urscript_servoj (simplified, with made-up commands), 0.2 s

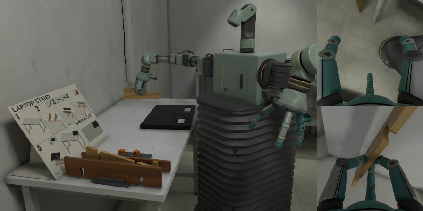R joints 90 112 -87 77 113 -89 -53, 193 -802 838, 22 -21 -95, 71 70 1, 4, tips 0 -16 145, 7 5 143, -3 5 144. L joints 93 98 -70 138 -111 104 -70, 305 389 920, 31 -15 -94, 16 -97 20, 142, tips 0 82 147, 70 -41 147, -71 -41 146. Torso joints 226. Base. Camera 976 886 1245, -47 -84 -27, -87 49 -5
right: servoj([1.5671, 1.9563, -1.5246, 1.3399, 1.9726, -1.5544, -0.9325])
right: rq_move(248)
right: set_thumb([0.000, -0.016, 0.145])
right: set_index([0.007, 0.005, 0.143])
right: set_middle([-0.003, 0.005, 0.144])
left: servoj([1.6301, 1.7117, -1.2267, 2.4125, -1.9405, 1.8213, -1.2235])
left: rq_move(0)
left: set_thumb([0.000, 0.082, 0.147])
left: set_index([0.070, -0.041, 0.147])
left: set_middle([-0.071, -0.041, 0.146])
set_torso([0.226])
set_base([0.000, 0.000, 0.0000])

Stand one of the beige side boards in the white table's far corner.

right: servoj([1.6137, 1.9325, -1.5645, 1.1429, 1.9908, -1.5465, -1.1161])
right: rq_move(177)
right: set_thumb([0.000, 0.018, 0.119])
right: set_index([-0.028, -0.016, 0.104])
right: set_middle([0.034, -0.019, 0.099])
left: set_index([0.071, -0.041, 0.147])
